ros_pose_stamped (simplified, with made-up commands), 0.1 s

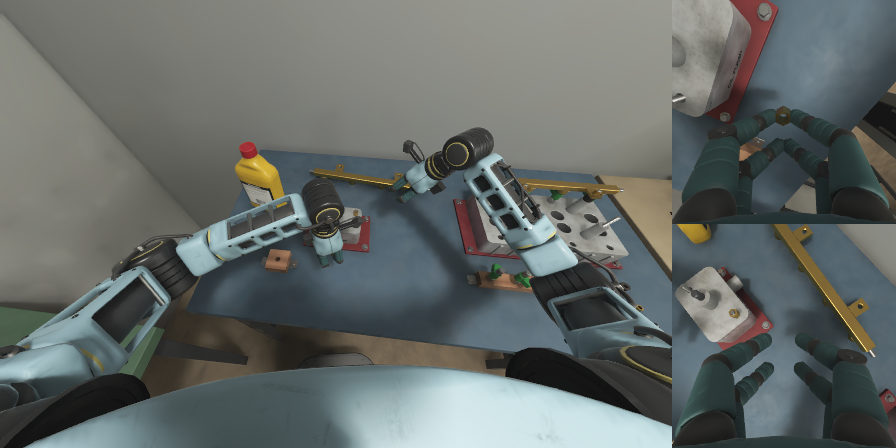R 549 -210 175, 35 30 -89, 65 -76 0, 23, tips 19 -20 131, 19 19 131, -19 19 131, -19 -19 131. L 390 4 109, 1 -1 -100, -95 -31 0, 9, tips 19 12 130, 19 -14 131, -19 -6 130, -19 6 130. Base. Head -3 56. Camera 125 -5 648, 56 -3 -83, -5 -100 0
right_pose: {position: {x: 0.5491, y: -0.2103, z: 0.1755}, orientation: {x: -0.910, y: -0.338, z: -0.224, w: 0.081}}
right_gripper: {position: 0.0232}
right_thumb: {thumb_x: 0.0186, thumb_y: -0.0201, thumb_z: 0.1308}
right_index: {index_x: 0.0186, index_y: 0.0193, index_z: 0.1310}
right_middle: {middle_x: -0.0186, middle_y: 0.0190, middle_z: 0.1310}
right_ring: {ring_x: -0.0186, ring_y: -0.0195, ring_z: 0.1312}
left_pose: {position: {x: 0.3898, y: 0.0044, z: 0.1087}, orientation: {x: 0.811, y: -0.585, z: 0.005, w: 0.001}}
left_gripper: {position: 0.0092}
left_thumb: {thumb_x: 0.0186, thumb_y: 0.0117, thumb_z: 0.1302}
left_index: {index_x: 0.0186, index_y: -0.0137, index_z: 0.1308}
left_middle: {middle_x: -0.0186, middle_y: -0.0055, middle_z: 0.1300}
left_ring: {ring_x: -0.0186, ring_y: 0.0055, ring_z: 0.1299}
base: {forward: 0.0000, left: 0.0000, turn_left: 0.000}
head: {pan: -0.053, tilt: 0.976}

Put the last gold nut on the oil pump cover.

right_pose: {position: {x: 0.5494, y: -0.2103, z: 0.1754}, orientation: {x: -0.910, y: -0.338, z: -0.224, w: 0.081}}
right_gripper: {position: 0.0231}
right_thumb: {thumb_x: 0.0187, thumb_y: -0.0202, thumb_z: 0.1307}
right_index: {index_x: 0.0186, index_y: 0.0184, index_z: 0.1303}
right_middle: {middle_x: -0.0186, middle_y: 0.0194, middle_z: 0.1311}
right_ring: {ring_x: -0.0186, ring_y: -0.0198, ring_z: 0.1312}
left_pose: {position: {x: 0.4423, y: 0.0171, z: 0.1236}, orientation: {x: 0.858, y: -0.513, z: 0.001, w: 0.000}}
left_gripper: {position: 0.0000}
left_thumb: {thumb_x: 0.0186, thumb_y: 0.0019, thumb_z: 0.1260}
left_index: {index_x: 0.0186, index_y: 0.0015, index_z: 0.1240}
left_middle: {middle_x: -0.0186, middle_y: 0.0075, middle_z: 0.1228}
left_ring: {ring_x: -0.0186, ring_y: -0.0074, ring_z: 0.1227}
base: {forward: 0.0000, left: 0.0001, turn_left: 0.000}
